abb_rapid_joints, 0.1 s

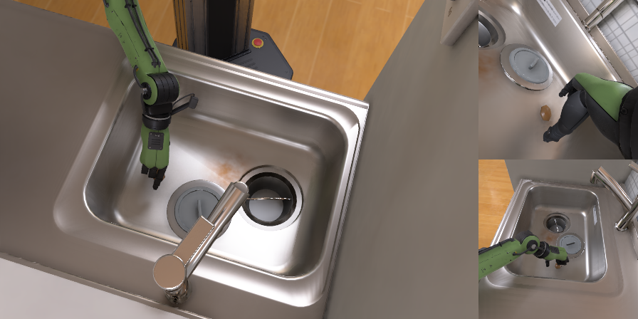R joints -8 32 88 -52 35, 426 -440 50, -5 -19 -98, 89 -45 4, 58, tips 15 -3 124, 15 95 127, 6 43 74, -10 40 66. Torso joints 742. Camera 859 -511 1134, -31 23 -92, 47 88 6
MoveAbsJ [-7.5,31.6,87.8,-51.6,35.2], vmax, fine, tool0;
g_MoveTo 57.6;
Set_thumb [15.2,-3.3,124.4];
Set_index [15.0,95.3,126.8];
Set_middle [6.4,43.4,74.0];
Set_ring [-10.3,40.5,66.1];
Set_torso [741.6];

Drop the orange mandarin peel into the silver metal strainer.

MoveAbsJ [-7.0,30.6,85.0,-49.2,34.6], vmax, fine, tool0;
g_MoveTo 44.8;
Set_thumb [15.2,8.7,117.4];
Set_index [15.1,90.6,125.7];
Set_middle [6.4,43.4,74.1];
Set_ring [-10.3,40.5,66.2];
